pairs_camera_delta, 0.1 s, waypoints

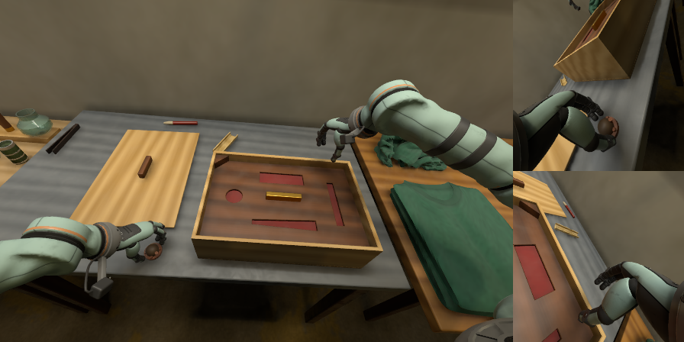R 184 -55 553, -7 67 74, -32 -71 62, 50, tips 13 8 105, 18 70 106, 3 70 106. L -244 180 492, -6 69 72, -54 59 -60, 38, tips 13 -15 105, 18 -65 105, 3 -65 105. Base. Head -19 35. Camera 524, 7 -68 -73

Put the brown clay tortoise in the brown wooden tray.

R: position x=+0 y=+1 z=+0 rotation rx=-0.3 ry=-0.2 rz=+0.3 grip=+1 thumb thumb_x=+0 thumb_y=+0 thumb_z=+0 index index_x=+0 index_y=+0 index_z=+0 middle middle_x=+0 middle_y=+0 middle_z=+0 | L: position x=+0 y=+4 z=+4 rotation rx=+0.2 ry=-1.0 rz=-0.4 grip=-8 thumb thumb_x=+0 thumb_y=-4 thumb_z=-1 index index_x=+0 index_y=+3 index_z=-1 middle middle_x=+0 middle_y=+1 middle_z=+0 | base forward=+0 left=+0 turn_left=+0.0 | head pan=+1.0 tilt=-0.1
